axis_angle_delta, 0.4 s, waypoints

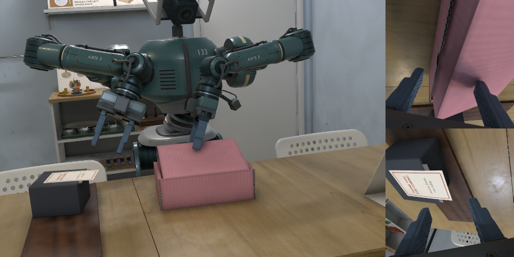R 515 -287 152, 35 -45 -82, 20 89 -40, 51. L 475 -65 117, 17 -36 -92, 98 -6 21, 69. Base. Camera 1559 -310 398, -95 21 -21, 23 97 -6

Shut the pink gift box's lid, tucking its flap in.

right position: 1.1 -2.4 -2.3; rotation: -0.16 0.93 -0.33 15.6
left position: -1.7 0.1 -1.9; rotation: 0.09 0.99 -0.04 11.7; gripper: 8.4
base: 0.0 0.0 0.0
